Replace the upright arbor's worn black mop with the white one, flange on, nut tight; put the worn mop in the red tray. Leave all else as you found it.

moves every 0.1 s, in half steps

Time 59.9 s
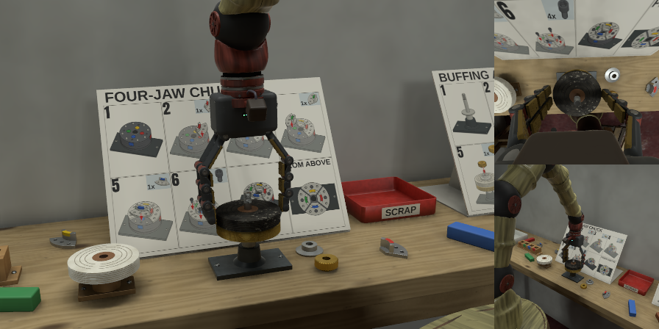C515 R497567447501600500596499527102e530428377

R502498499
hold
hold
R500476498
R500454498
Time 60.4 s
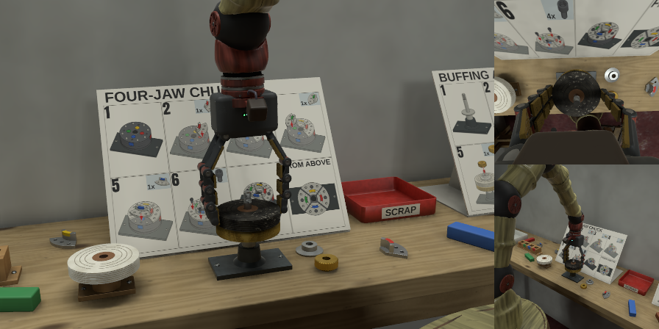C515 R497566447501600500596499527098e530427376

R500438498
R502438499
R510444502
R523458507500498500500
R549476518500492500500
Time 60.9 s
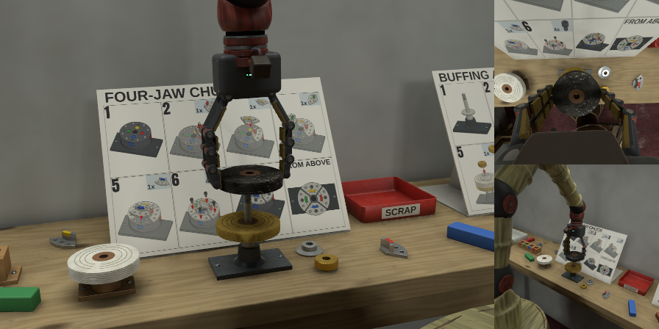C515 R498553448500600500596500527098e534422370

R576490526500488500500
R596498531500484500500
R605498533500482500500
R607496533500482500500
R607496535500482498500
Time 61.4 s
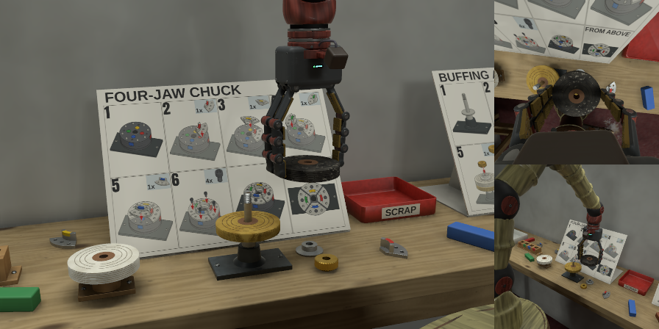C515 R524551457499600500591501542098e544421374

R605496535500480498500
R605496535500480498500
R605496535502482499500
R605498535502482499500
R599496542501480496500
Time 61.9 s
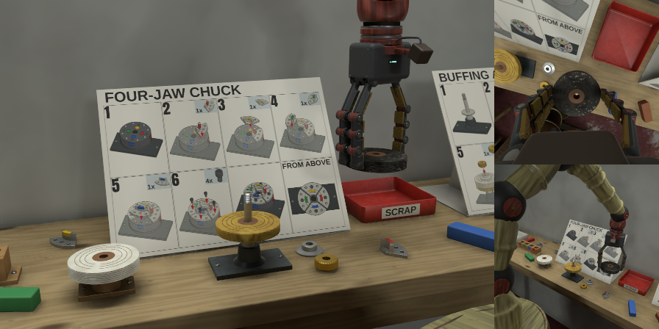C515 R553551467499600500582501558098e556424380

R590496556501482496500
R568498576500482498500
R544498591502482499500
R515498602502482499500
R492498605502482499500
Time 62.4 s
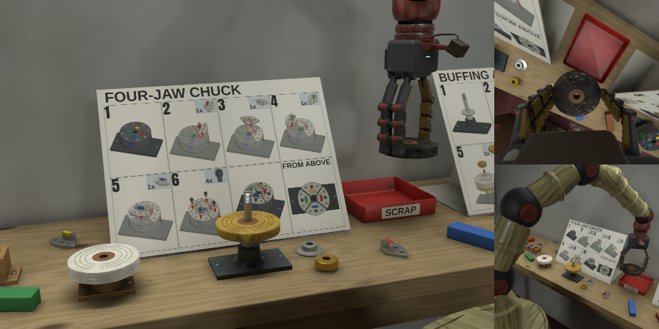C515 R570551489499600499570501571098e563435396

R478504604502480499500
R475514597504482499500
R480536575504484501500
R486556552504484501500
R491572529504484501500
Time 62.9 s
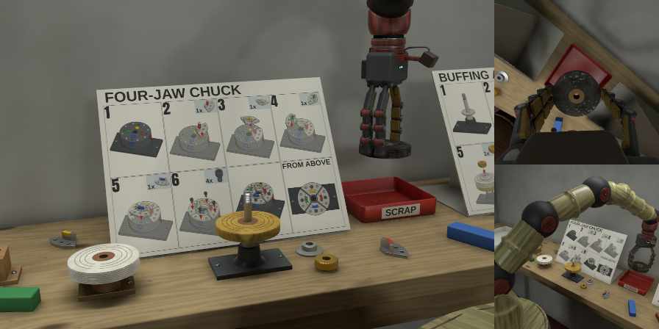C515 R565560512500600499557501582098e561456413

R493570511504486499500
R494552499502492499500
R497528495502496500500
R499512496
R499504496500498500500
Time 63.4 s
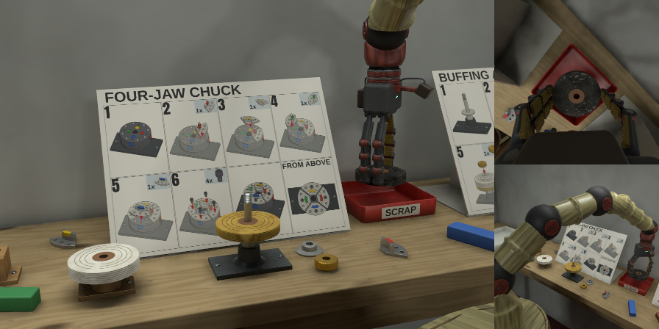C515 R564572514500600500551500586098e561462417

hold
hold
R499498496
R499500496
R500516492
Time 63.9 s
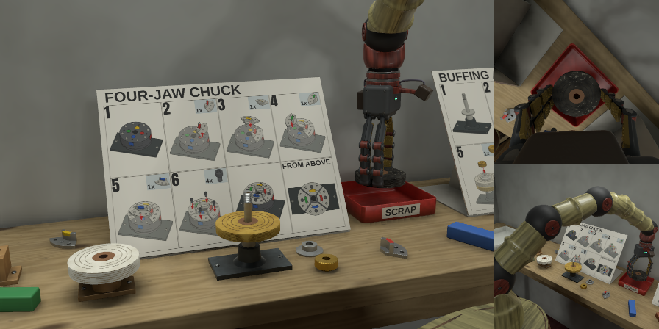C515 R564573514500600500550500587098e560463417

R499532487
R499544487
R499540494
R501530496
R500516498
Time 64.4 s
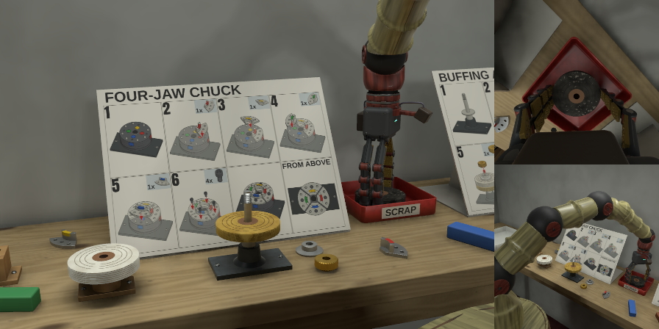C515 R564584513500600500550500587098e561467419

R499506496
R499504496500500500512
hold
R499504496
hold
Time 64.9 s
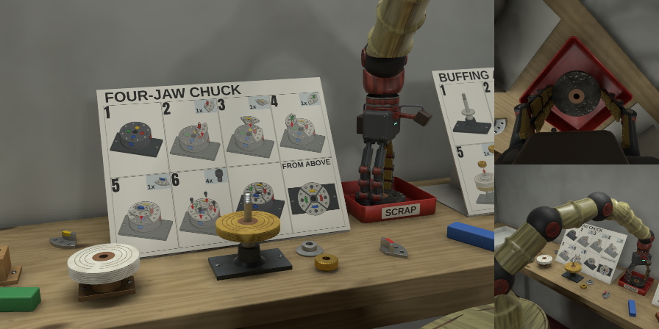C515 R564585513501600501550499586098e560468419

hold
hold
hold
hold
hold
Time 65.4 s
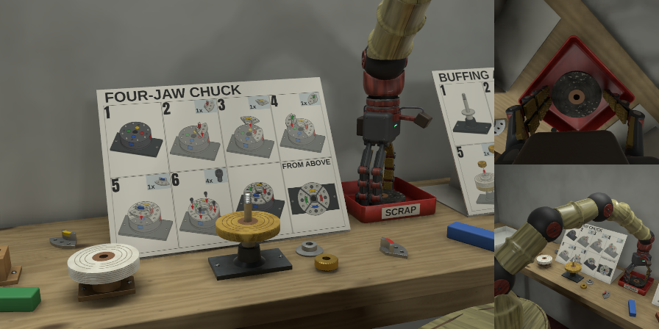C515 R564586513500600500550500587110e561468419

hold
R500470498
R499440498
R499408496502504500500
R500396492500508500500
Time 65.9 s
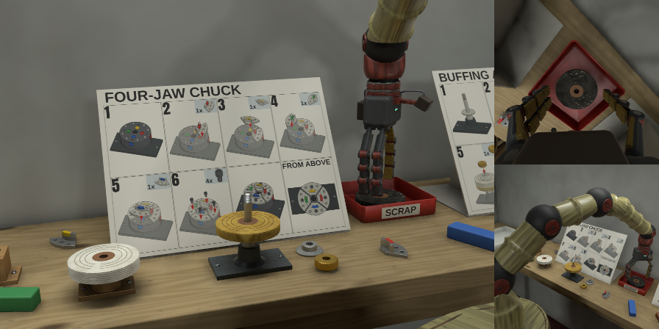C515 R564575513500600501551499586110e560462416

R505394481500512500500
R509406463498512500515
R516424440498512500500
R519446418498512500500
R521470400498512501500
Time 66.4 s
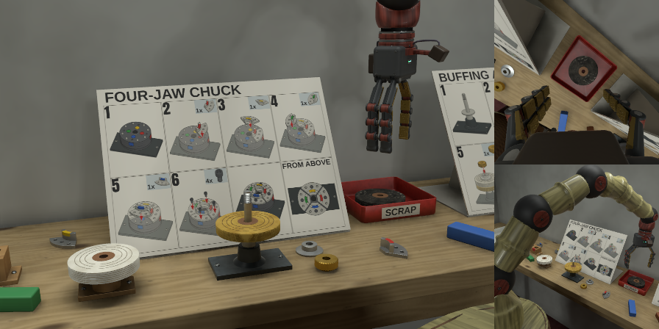C515 R568553500500600501560499580114e562443403

R517486393498512501500
R500494395498512500500
R476496402498512500500
R444496415498510500500
R422498430498510500500
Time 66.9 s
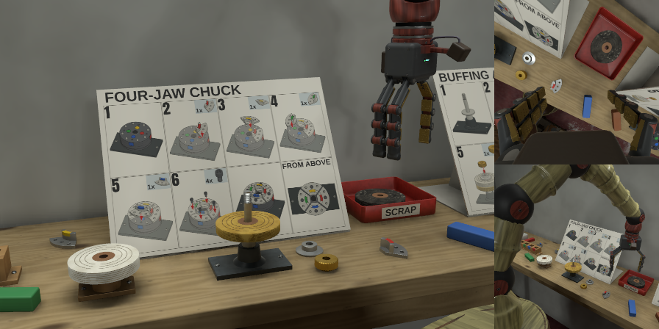C515 R564552474500600501569499572125e560427384

R406498445498512500500
R399498456498512500500
R396496461498512501500
R396496461498512501500
R396496461500512502500
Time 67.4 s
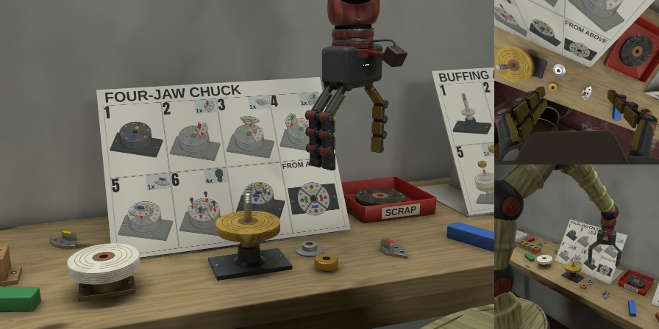C515 R537552462501600500577499564125e549423377

R397498459500512502500
R396496461500512502500
R396496461500512502500
R396498461500512502500
R396498461500512502500
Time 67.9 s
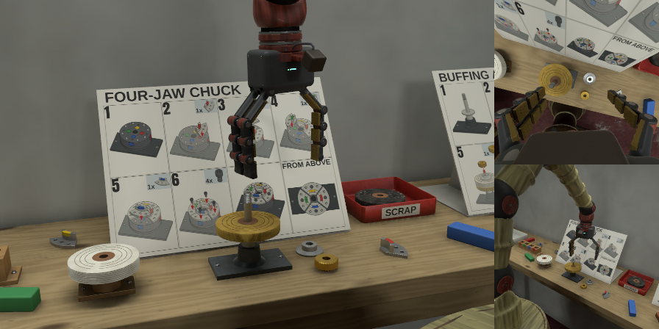C515 R508552452501600501584499554125e537422372

R396498461500512502500
R396498461498510501500
R398498462498510501500
R398498464500512502500
R398498462500512502500
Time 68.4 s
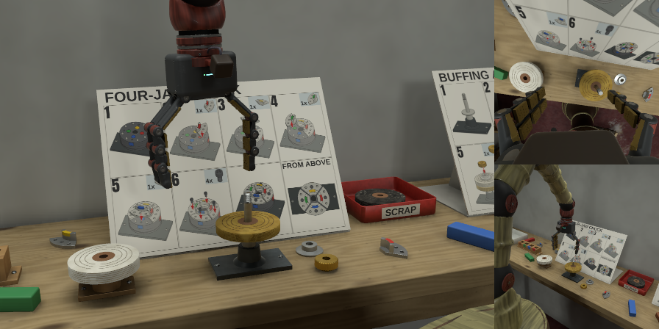C515 R480552442501600500590499544125e525423369

R398498462500512502500
R398496464500512502500
R402500464499512504500
R413512467499510504500
R430528473500510502500
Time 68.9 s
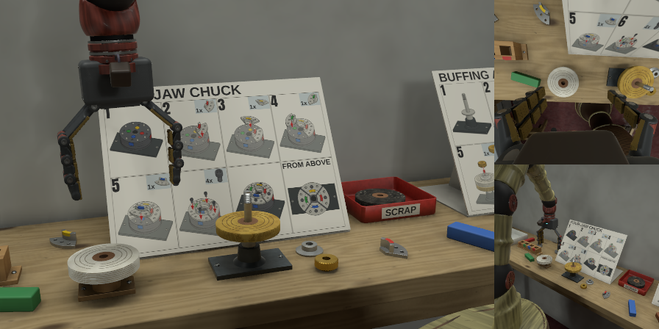C515 R453553432501600500594499533125e512428367

R455546483500508502500
R476556490501506502500
R493546496501506502500
R500526498
R502510499
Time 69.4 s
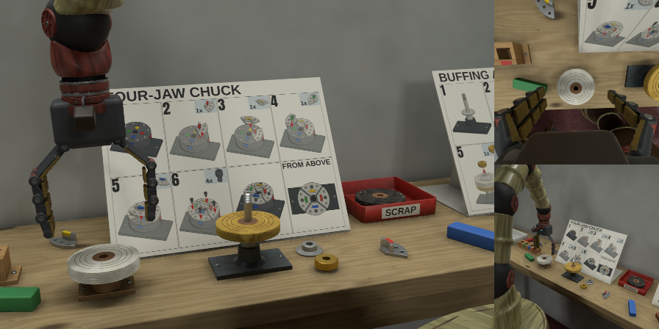C515 R445565430501600500596499527125e505434370

R502502499500500502500
hold
hold
hold
hold
R506496501
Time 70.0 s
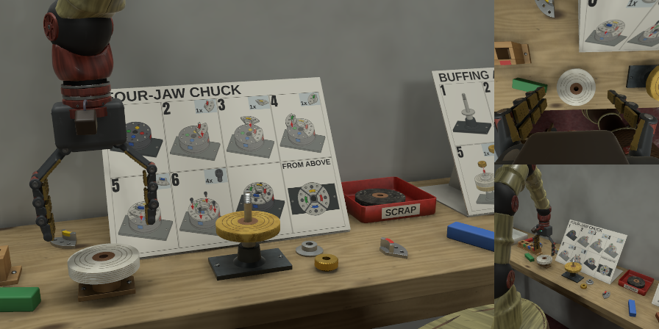C515 R445566430500600500596500527125e505434370

hold
hold
hold
R502518499
R502536499500500500487
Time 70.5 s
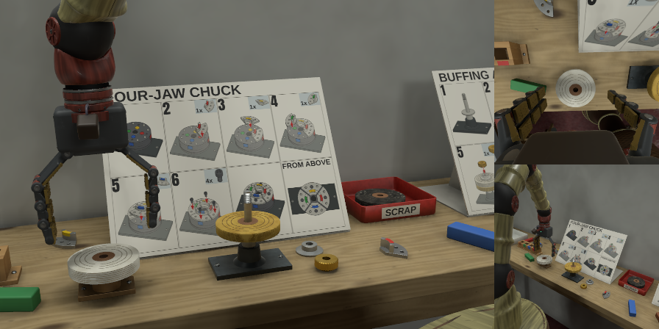C515 R446569430500600500596500527125e505435371

R502544499
R502536499
R502524499
R504514499500500502463
R504506499
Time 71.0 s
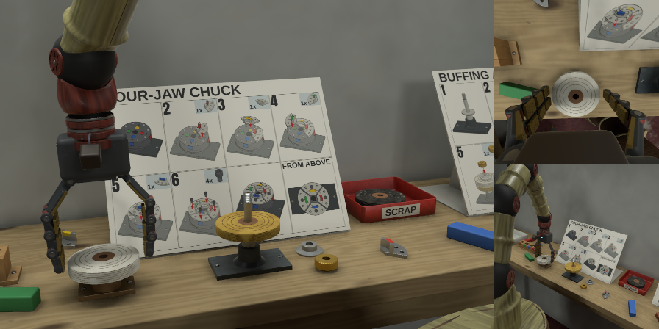C515 R445577430500600499596500527107e502440374

R504502499
R502498499
hold
hold
R502476499
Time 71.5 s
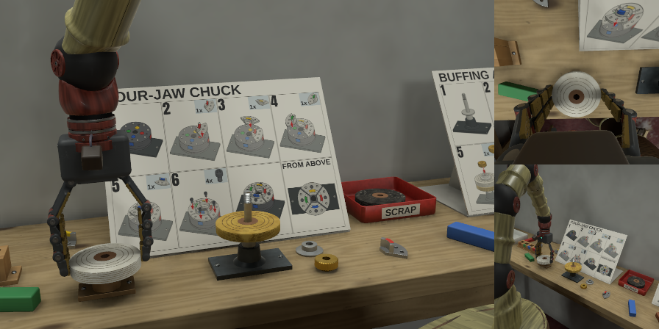C515 R445577430500600499596500527098e502440374

R502448499
R504418501502500500500
R510404502
R523408507
R538424513
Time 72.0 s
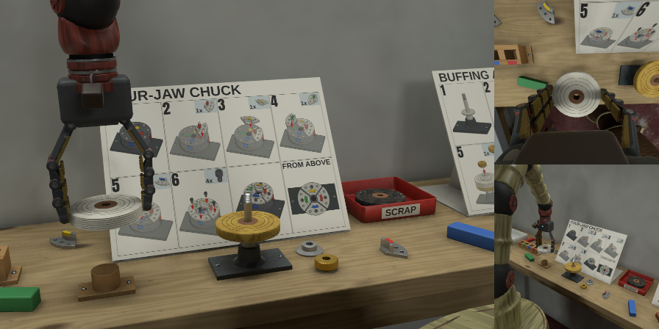C515 R449556431499600501596500527098e509430368

R561448521
R580468527
R594484530
R597492533
R599496534
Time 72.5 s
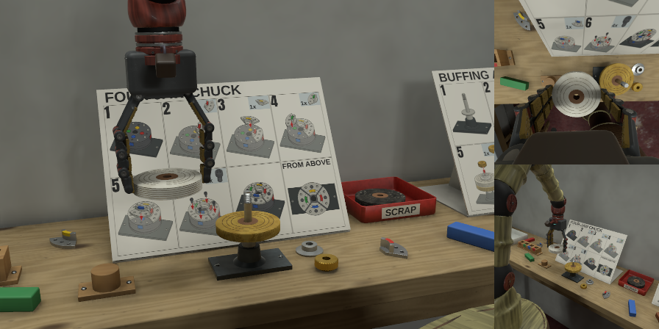C515 R471551439499600500596501527098e521424367

R599496534
R597496531
R594498530
R578500525
R557502518
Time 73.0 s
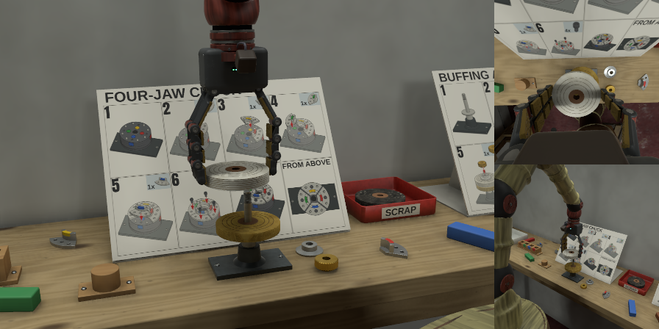C515 R495551447499600500596501527098e532422369

R531508509
R512512503
R504508499
R502502499
hold
hold
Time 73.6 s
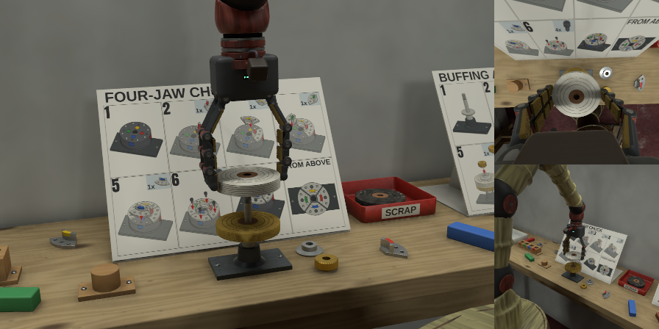C515 R497554448500600500596500527098e533423371

hold
hold
hold
R500496498
hold
R501498496
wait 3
R502502500
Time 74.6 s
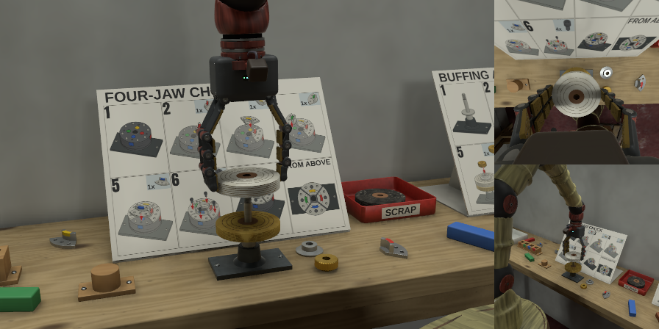C515 R497554447500600500596500527098e533423371

R502510500
R502514499
R502510499
R502504499
hold
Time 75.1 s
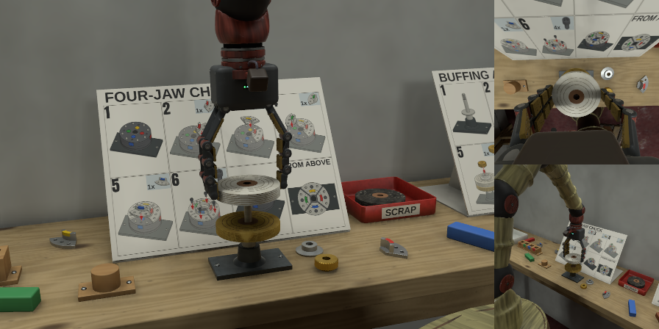C515 R497557448500600500596500527098e532424372

hold
hold
R500512498
R500528498
R502536499
R502534499
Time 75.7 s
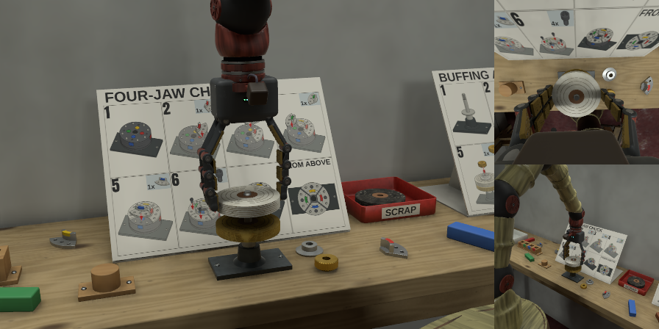C515 R497563448500600500596500527098e531426375

R502524499
R502512499
R502504499
R500502498500500500514
R500500498
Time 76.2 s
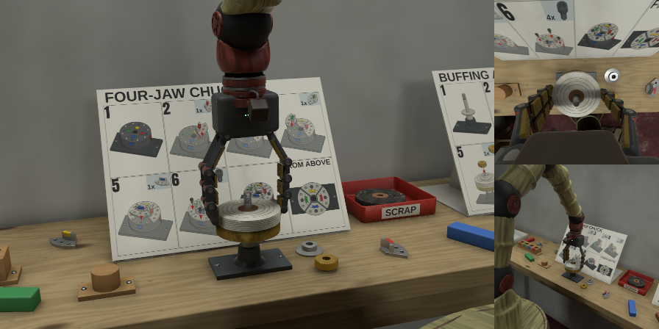C515 R497567448500600500596500527098e530428377

hold
hold
hold
hold
hold
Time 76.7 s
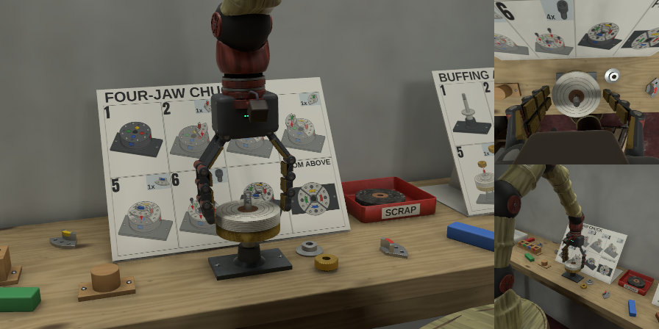C515 R497567448500600500596500527112e530428377

hold
hold
hold
R502474499
R502450499
R508432502
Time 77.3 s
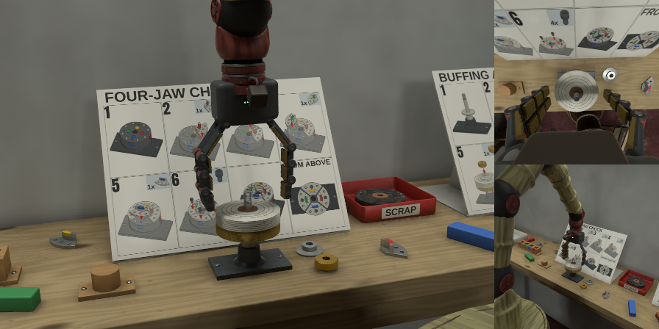C515 R497561448500600500596500527112e531426374

R515432506500500500460
R534450514498500500460
R552472525498500500460
R572490533
R583500538
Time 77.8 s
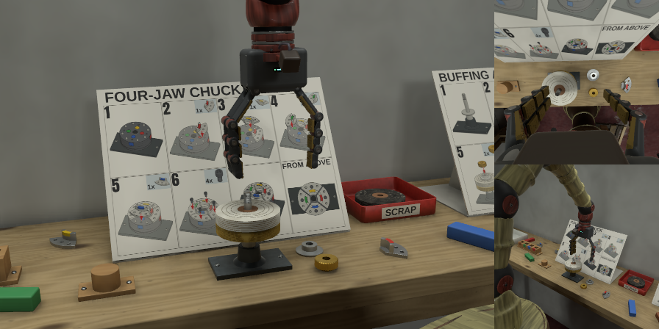C515 R510552454500600499596501527112e538422373

R576516534
R560534526
R538560515502500499460
R519576507502500499460
R508574500502500499460
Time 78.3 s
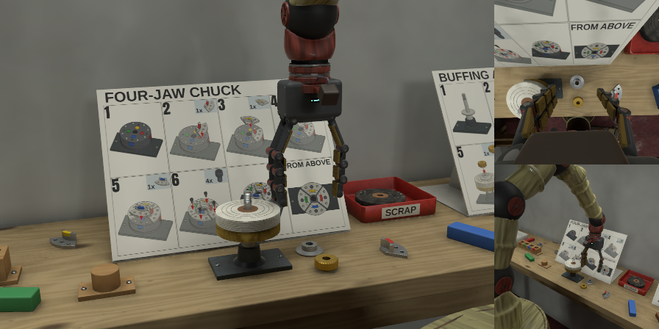C515 R522567460500600499596501527083e542429382

R503562497502500499460
R499540496502500499465
R499520496
R499508496
hold
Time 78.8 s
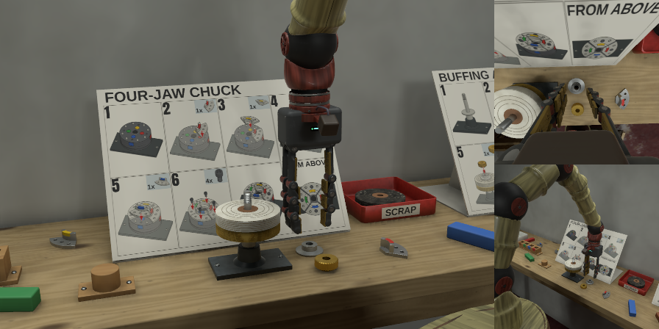C515 R523575460500600500596500527044e540433386

hold
R500498498
hold
hold
R500512498
R500528498500500500496
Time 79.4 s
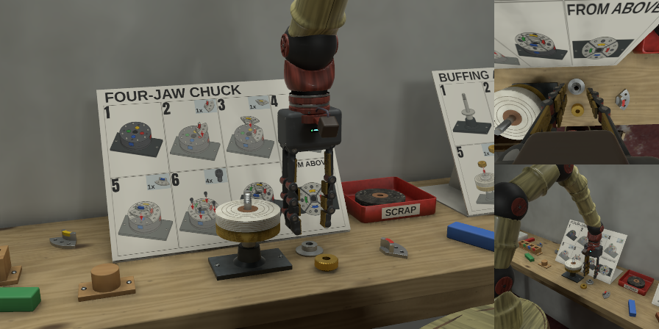C515 R522576460500600500596500527044e540434387

R500534498
R500526500
R501518496
R501510496500500500473
R501504496
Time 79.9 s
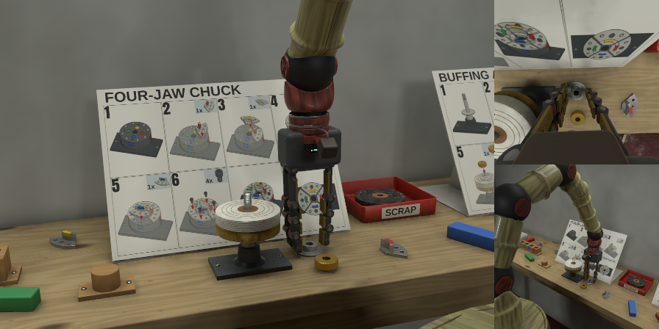C515 R522584460500600500596500527037e539438390

hold
R499498498
hold
R500498498
hold
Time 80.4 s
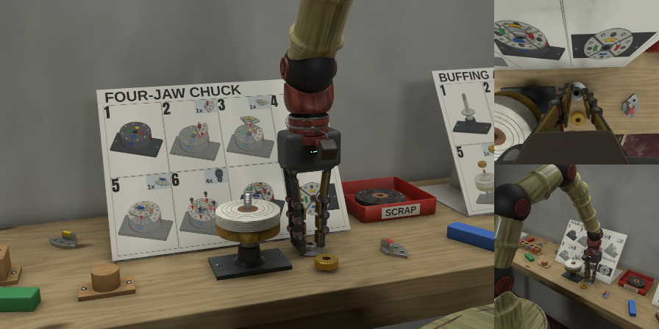C515 R522584460501600500596500527024e539438391

R500494498
R500474498
R500448498
R500422498
R500404498
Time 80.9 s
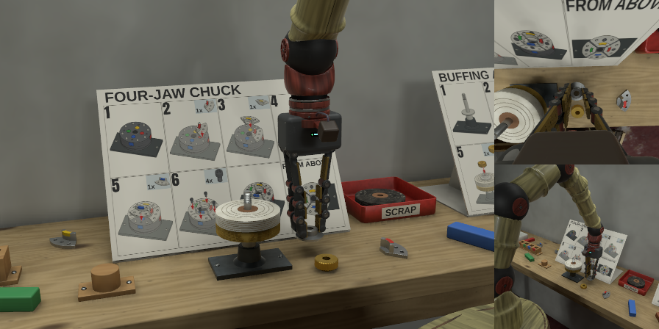C515 R523575460500600500596500527024e540433386

R498396500
R497400497
R489414495
R478432489
R456456477
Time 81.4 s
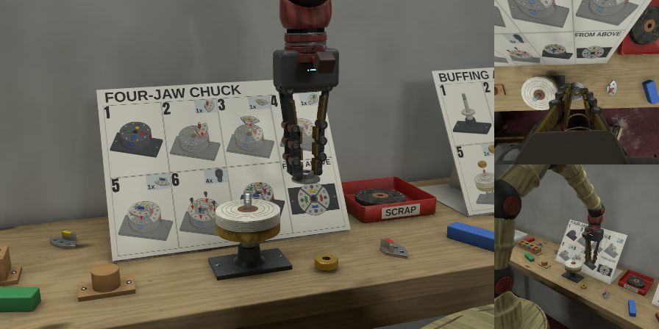C515 R520551459500600500596500527024e542423375

R438476467
R423488461
R419494458
R433500464
R453504474
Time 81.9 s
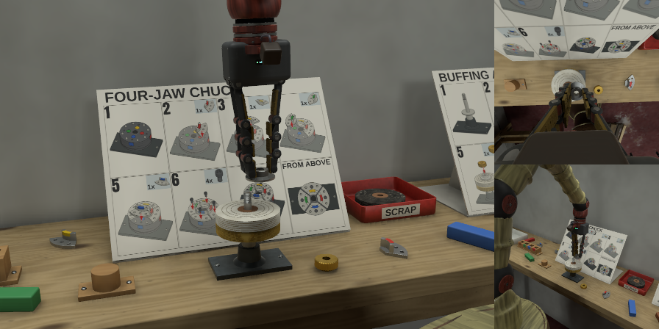C515 R501549449501600500596499527024e535421370

R477508486
R493510494
R500506498
R502502499
hold
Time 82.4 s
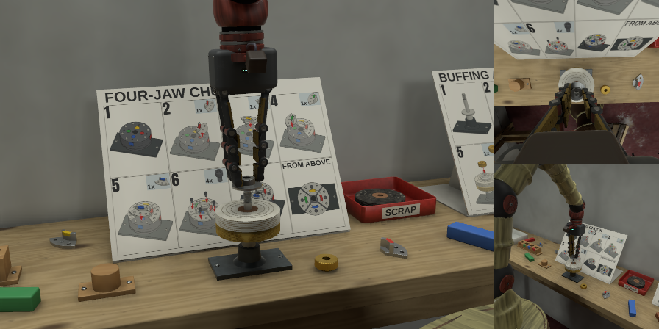C515 R497551448501600500596500527024e533422370

hold
hold
R502504499
R502512499
R502514499
R502510499
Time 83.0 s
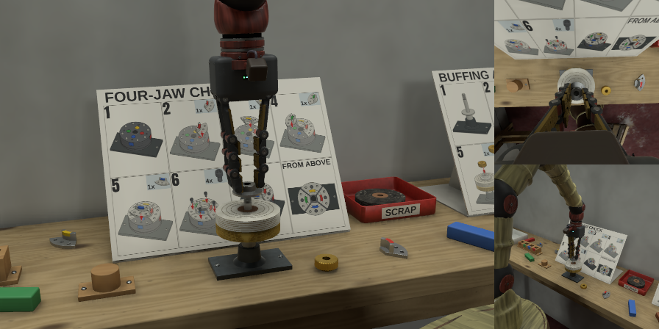C515 R497554447501600500596500527024e533423371

R502504499
hold
hold
R500510498
R500522498
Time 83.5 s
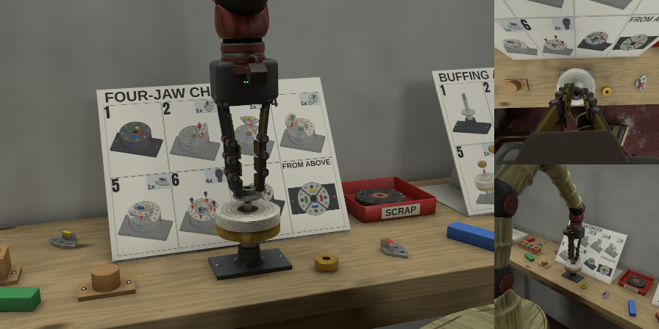C515 R497556447500600500596500527024e532424372

R502522499
R502512499
R502504499
R502500499502500500516
hold
